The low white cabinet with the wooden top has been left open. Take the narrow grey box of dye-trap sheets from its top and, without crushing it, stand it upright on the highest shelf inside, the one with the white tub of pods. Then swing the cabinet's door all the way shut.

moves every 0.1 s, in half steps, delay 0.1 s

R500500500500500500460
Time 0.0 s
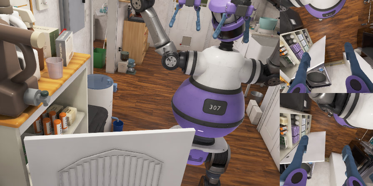C529 R553553497500600500599500485100e507535551 L592552466500600500599500485100e663527488

R491504501502508499460
R479508502504520499460
R461514502506536498466e494510520
R446520502508550497500e497512535
R433524503510560493500e500512543
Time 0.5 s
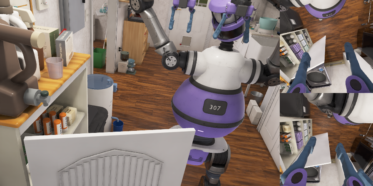C529 R545556497502600505592500460058e506537555 L592552465500600500599500485100e663527488

R426526503512568492500e499516542
R422524506512572492500e494520538
R421522507509572492500e490522535
R421522507508570490500e487524535
R419520508507570488500e488526532
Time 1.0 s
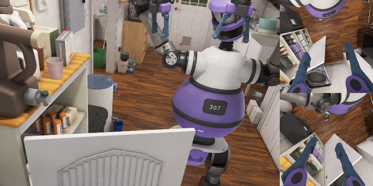C529 R524562499517598508547499412056e503543566 L592552465500600500599500485100e663527487

R417516509506570487500e490528533
R417514512503570486500e493526533
R413512514500568486500e496524534
R412508515499568484500e499522532
R407504515497568485500e501520528
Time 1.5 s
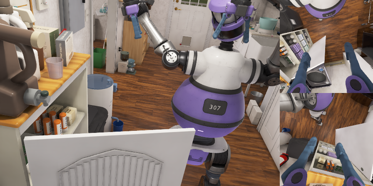C529 R500566502534594493482499402056e501550575 L592552466500600500599500485100e663527487

R405500519495566484500e505518526
R400496523492564484500e505516523
R396490528488564486500e503512519
R391486531487562487500e500510514
R387482531485560488500
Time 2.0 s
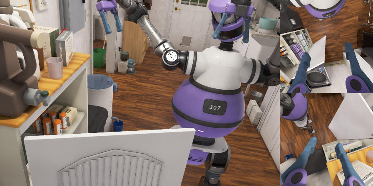C529 R472565509536586463428500430056e501555580 L592552466500600500599500485100e663527488

R382480532485558491500
R377482531483558492500
R376490522484554494500
R380502510486550497500
R394514495489542498500e479506475
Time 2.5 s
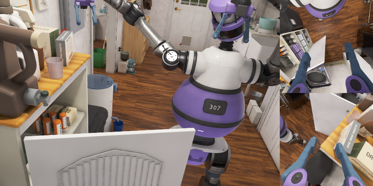C529 R439562516517576437403501475056e495558577 L592552466500600500599500485100e663527487

R418522485491534501500
R444524480495524503500
R469520482497512502500
R487512487498506501500
hold
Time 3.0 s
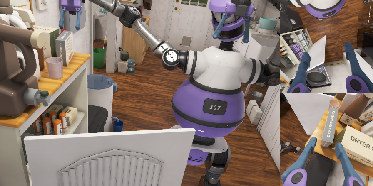C529 R426568512505573432400501493056e492560574 L592552466500600500599500485100e663527488

hold
hold
R499500498
R502508492
R505518485
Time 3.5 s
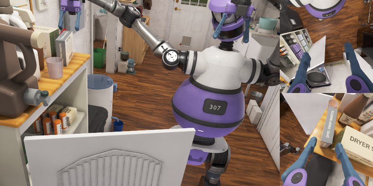C529 R426569511504573432400500494056e492560574 L592552466500600500599500485100e663527487

R505528478
R505534471501502502500
R504534469
R501530473500500500500
R501522480
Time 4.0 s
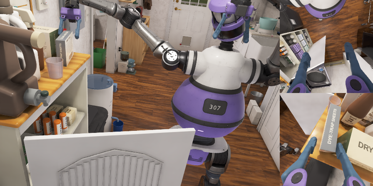C529 R427577503503573432400500494056e492563576 L592552466500600500599500485100e663527488

R500514488
R499506496
hold
hold
R500500500500500500478
hold
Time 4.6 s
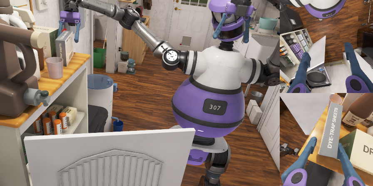C529 R427579502504573432400500494056e492563576 L592552466500600500599500485100e663527487

hold
hold
hold
hold
R500500500500500500496
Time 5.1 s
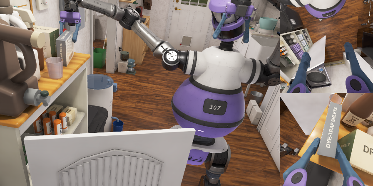C529 R427579502504573432400500494037e492563576 L592552466500600500599500485100e663527487

hold
hold
R505490497
R514478493500502500500
R531468485500506500500
R550464474500510500500
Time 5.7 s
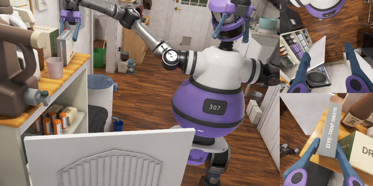C529 R429576501503573432400500496036e494561577 L591552466500600500599500485100e663527488

R570472461500516500500e535484527
R586486448499520498500e529504536
R590506441499528498500e518518538
R587526436500534500500e510520529
R579548434498540501500e501518516
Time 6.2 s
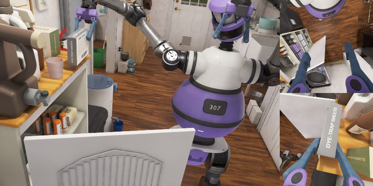C529 R450573487489574434401500517036e501561585 L592552466500600500599500485100e663527487

R569564431497546499500e493510500
R558576431496548498500e480498477
R546588432499550498500e475480454
R535594434499552498500e467468428
R529596438497552499500e471456402
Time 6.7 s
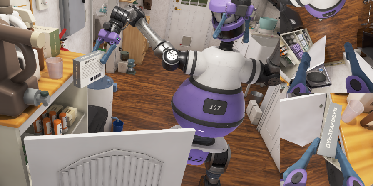C529 R465591470463574443416499554036e498559580 L592552466500600500599500485100e663527488

R519598442497550499500e459474386
R513598446499548498500e431522373
R501590451499546498500e423554376
R490582459499544498500e450542384
R487578466499542498500
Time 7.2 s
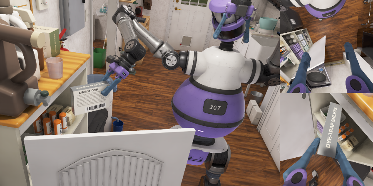C529 R470617455441574466450499586036e483559549 L592552465500600500599500485100e663527488

R484580465498542501500
R479586464498544501500
R472592465500544500500
R469594468500544500500
R472584473498538501500
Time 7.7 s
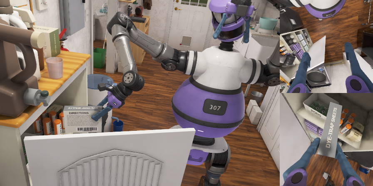C529 R464643444432573497494499600036e484563509 L591552465500600500599500485100e663527488

R477566479498528501500
R482546488499518498500
R488530493499510498500
R496514498
R499504498
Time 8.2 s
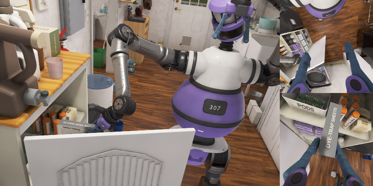C529 R459658440433574510515500599036e486570498 L591552465500600500599500485100e663527488

R500500500
R500500500501500502500
hold
hold
R498500501
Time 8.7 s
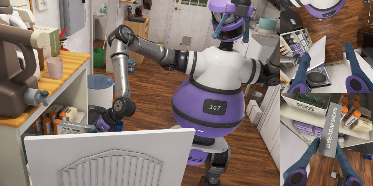C529 R459658440433573510515499599036e487570497 L591552465500600500599500485100e663527488

R493502500
R483504499498500501500
R471506503
R457504507
R446504509
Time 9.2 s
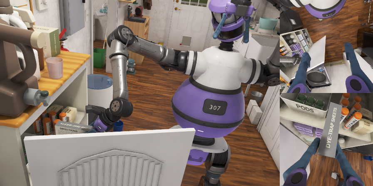C529 R454659440432573510515500599036e485571499 L592552465500600500599500485100e663527488

R443502509
R442502510
R442502510
R444502510
R452502507
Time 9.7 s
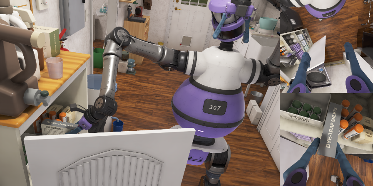C529 R438660442433573510515500599036e481574503 L592552465500600500599500485100e663527488

R461504506
R472504504
R482506502
R489506502
R494506502
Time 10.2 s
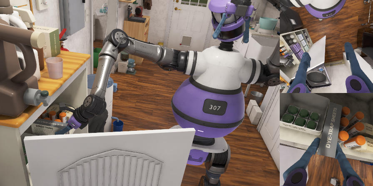C529 R430662444432573510514500599036e480577504 L592552466500600500599500485100e663527488

hold
hold
R502500499500500500510
R502502499
R503502498
R518502495
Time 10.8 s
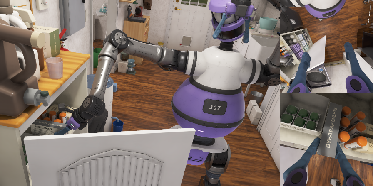C529 R429662444432573510515500599041e480577503 L592552466500600500599500485100e663527488

R536502493
R549502491
R554502491
R543504489
R527506482
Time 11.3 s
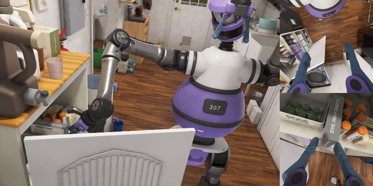C529 R439663442432573510514500599047e482575501 L592552466500600500599500485100e663527488

R508508473
R494508466
R485506474
R480504487
R473502499
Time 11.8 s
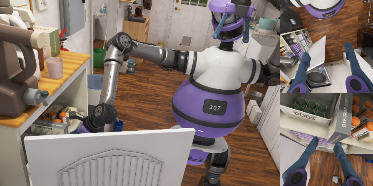C529 R441665435432573510515500599047e485577494 L592553465500600500599500485100e663527488

R472502504
R472500504
R472500504
R473500506
R474500505
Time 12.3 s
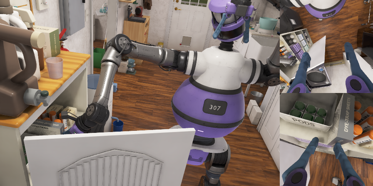C529 R433665436432573510515500599046e484579495 L592552465500600500599500485100e663527488

R485500503
R496500501
hold
hold
R517494496500498500523
R535486491500496500500
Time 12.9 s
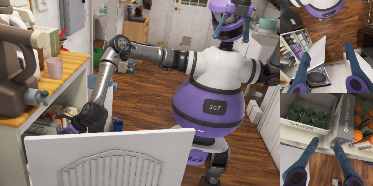C529 R430665436432573510515500599046e483580495 L592552466500600500599500485100e663527488

R558470483499490498500e503474512
R576456477498484497500e503464519
R586440470498476497500e507456522
R591428464498470494500
R591418460498466494500
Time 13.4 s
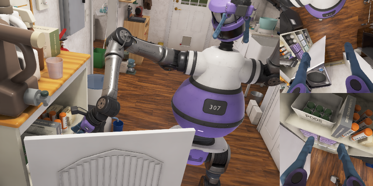C529 R449653430433574498498502600070e485569500 L592553466500600500599500485100e663527487

R587412457497464495500
R584412457498462497500
R585412454498460497500
R582412451494456499500
R582412446494454502500
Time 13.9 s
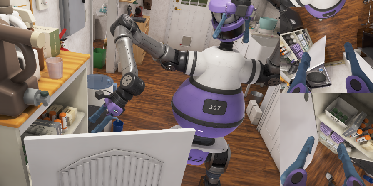C529 R473629418442576472463505593070e489557507 L592552466500600500599500485100e663527488

R583416441492452503500
R585422432491448504500
R588434426489446502500e502502489
R586448420489448502500e493520476
R583474415489450502500e502522460
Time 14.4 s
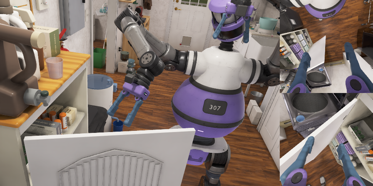C529 R497608400461571442424510564070e492555505 L592552466500600500599500485100e663527488

R579498410493454500500e516518449
R572522412499462498500
R559542423502470499500
R540554440502478499500
R522556457503486498500
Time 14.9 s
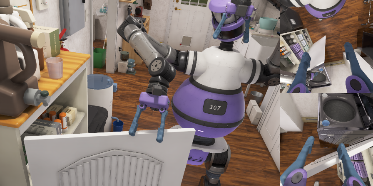C529 R516610379482570431407511534070e497559492 L592552465500600500599500485100e663527488

R507544474503494498500
R501532487502498499500
R499516496
hold
hold
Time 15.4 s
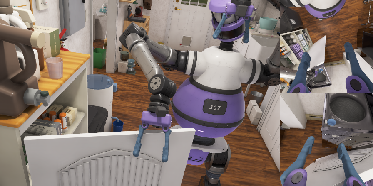C529 R519620372488571431405511528070e500564484 L592552465500600500599500485100e663527488

R498502501
hold
hold
R495500518
R490500535
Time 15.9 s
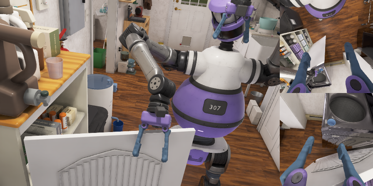C529 R518620374488572431405511528070e499564486 L592552465500600500599500485100e663527487

R492500539
R494504535501500502500e480498525
R497504535504502502500e482498524
R498506544
R495506554501502502500
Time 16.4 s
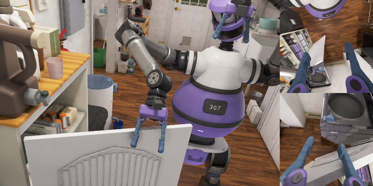C529 R517621384487572432405509529070e493562494 L592553465500600500599500485100e663527487

R490506564502502503500
R485508575504504502500
R480508583504504502500
R472508585504504502500
R468506586504504502500
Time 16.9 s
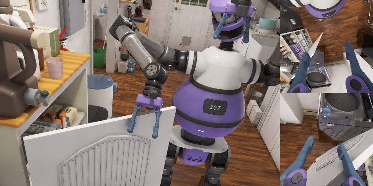C529 R512622405483573434405506531069e484562510 L592552465500600500599500485100e663527487

R461504583e456540579
R457504581501504502500e456554582
R452506580502504503500e460566584
R446504578504502502500
R440502576504502502500
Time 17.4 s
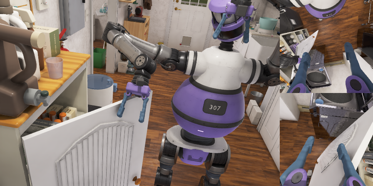C529 R499623427480574436406503533069e473579534 L592553465500600500599500485100e663527487

R437504572502504503500
R433504566
R426504563e510674534
R423504561502504503500e524638525
R417504559
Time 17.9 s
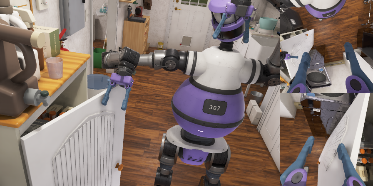C529 R481624446478574437406502535070e472622547 L591552465500600500599500485100e663527487

R419500551
R418502547503504501500
R430502536501504502500
R441500527
R453500519
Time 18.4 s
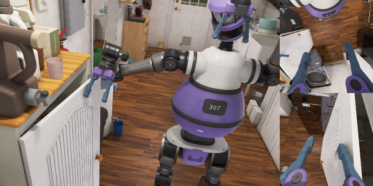C529 R463624456477574437407501536070e477636550 L591552466500600500599500485100e663527487

R462500515
R467500512501502502500
R475500509
R484500505
hold
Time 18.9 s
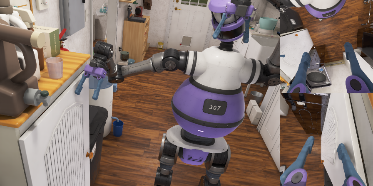C529 R454624460476575438407500536069e479638552 L592552466500600500599500485100e663527487

R496500501
hold
hold
R511498498
R530498495
R554500491
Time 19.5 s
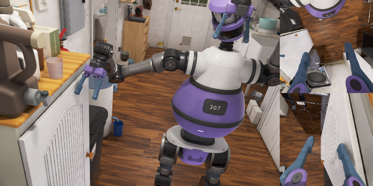C529 R456624460475575438407500537070e479638552 L591552466500600500599500485100e663527487

R569500488
R575500487
R572500486
R557500489
R541500492
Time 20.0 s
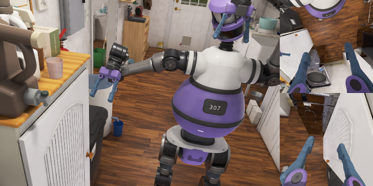C529 R474624456475574438407499537070e477635550 L592552466500600500599500485100e663527488

R522500497
hold
hold
hold
hold
